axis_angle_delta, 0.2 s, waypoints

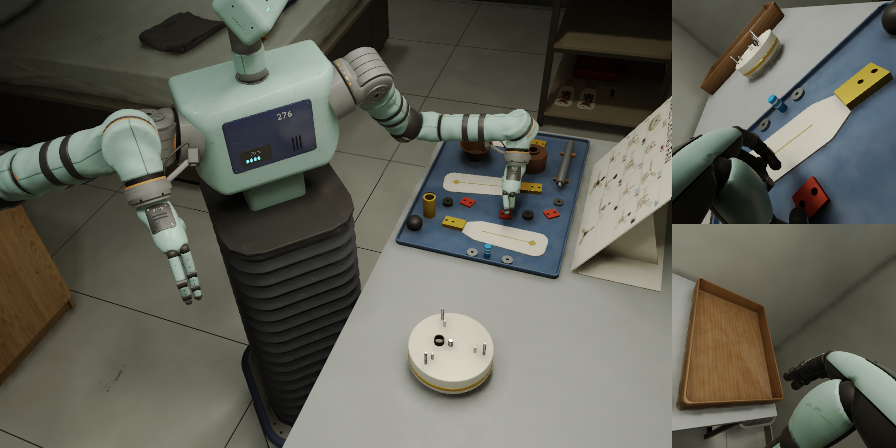R 470 -239 1282, 0 0 -100, 100 0 0, 81, tips 13 -10 103, 18 89 104, 3 90 105. L 155 549 837, 0 0 -100, -83 56 0, 27, tips 14 -12 91, 13 -66 91, 5 -37 63. Base. Camera 1167 -215 1938, -71 21 -67, 37 92 -10

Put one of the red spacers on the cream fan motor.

right position: 0.0 0.0 0.0; rotation: 0.29 0.95 0.12 0.2
left position: -0.2 0.1 -1.5; rotation: -0.96 -0.01 0.28 0.7; gripper: 2.6; thumb: 0.0 0.0 0.0; index: 0.0 0.0 0.0; middle: 0.0 0.0 -0.1
base: 0.0 0.0 -0.1
